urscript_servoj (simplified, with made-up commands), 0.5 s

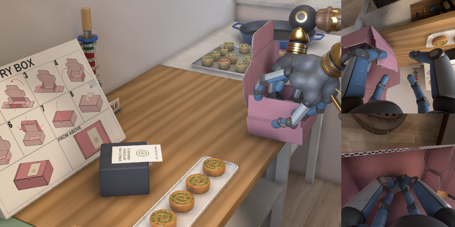R joints -25 -1 19 87 25 -84 -42, 516 -82 23, 0 41 -91, 70 65 29, 0, tips 0 -7 179, 9 2 180, 0 12 180, -9 2 179. L joints -57 -35 20 120 -9 -48 -14, 473 115 145, 65 -22 -73, -27 83 -49, 90, tips 0 54 179, 54 1 178, 0 -55 179, -55 0 179. Torso joints 624. Base. Camera 158 1192 647, 45 -78 -43, -87 -50 -1
right: servoj([-0.4322, -0.0243, 0.3272, 1.5163, 0.4343, -1.4621, -0.7279])
right: rq_move(255)
right: set_thumb([0.000, -0.007, 0.179])
right: set_index([0.009, 0.002, 0.180])
right: set_middle([0.000, 0.012, 0.180])
right: set_ring([-0.009, 0.002, 0.179])
left: servoj([-1.0017, -0.6043, 0.3441, 2.0967, -0.1603, -0.8349, -0.2501])
left: rq_move(138)
left: set_thumb([0.000, 0.054, 0.179])
left: set_index([0.054, 0.001, 0.178])
left: set_middle([0.000, -0.055, 0.179])
left: set_ring([-0.055, 0.000, 0.179])
set_torso([0.624])
set_base([0.000, 0.000, 0.0000])

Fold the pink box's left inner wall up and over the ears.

right: servoj([-0.4325, -0.0210, 0.3268, 1.4910, 0.4328, -1.4419, -0.7358])
right: set_thumb([0.000, 0.017, 0.163])
right: set_index([-0.028, 0.000, 0.153])
right: set_middle([0.000, -0.024, 0.154])
right: set_ring([0.026, 0.000, 0.153])
left: servoj([-0.9651, -0.5261, 0.3600, 2.0925, 0.0105, -0.9128, -0.1684])
left: set_index([0.053, -0.001, 0.179])
left: set_middle([-0.001, -0.055, 0.179])
set_torso([0.623])
set_base([0.000, 0.000, 0.0002])
